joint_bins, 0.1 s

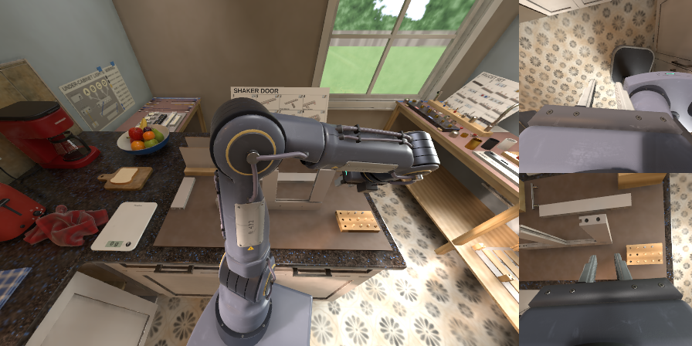R joints 99 -9 -53 99 40 78 -86, -159 -498 1194, 21 -43 -88, -95 -29 -8, 32. L joints -9 -31 -15 127 -28 82 0, 199 329 1126, 0 0 -100, 0 -100 0, 36. Torso joints 577. Base. Head -73 45. Camera -8 -78 1593, 20 -68 -70, -96 -28 0

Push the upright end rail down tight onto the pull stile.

126 129 140 116 111 132 148 75 128 128 128 128 128 128 128 83 128 128 128 128 128 128
